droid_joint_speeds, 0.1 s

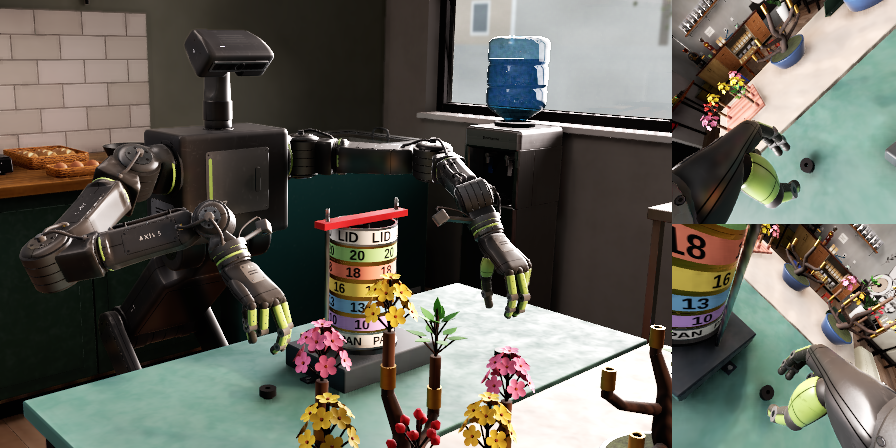R joints 54 53 -51 115 50 -78 42, 506 -216 96, -1 1 -100, 99 16 -1, 45, tips 15 17 125, 24 77 125, 6 77 125, -10 40 66, -22 39 60. L joints 91 41 -96 76 71 -52 34, 650 235 101, 0 1 -100, -99 14 1, 44, tips 15 -17 124, 24 -77 125, 6 -77 125, -10 -41 66, -22 -40 59. Torso joints 310. Base. Camera 1553 -951 587, -74 63 -22, 65 76 1

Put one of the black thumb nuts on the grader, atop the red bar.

[0.00, 0.01, 0.00, 0.03, 0.00, -0.01, 0.01, 0.53, 0.000, 0.000, 0.000, 0.000, 0.000, 0.000, 0.000, 0.000, 0.000, 0.000, 0.000, 0.000, 0.000, 0.000, 0.000, 0.01, 0.02, 0.00, 0.04, -0.01, -0.01, 0.02, 0.53, 0.000, 0.000, 0.000, 0.000, 0.000, 0.000, 0.000, 0.000, 0.000, 0.000, 0.000, 0.000, 0.000, 0.000, 0.000, 0.000, 0.080, -0.014, 0.00]
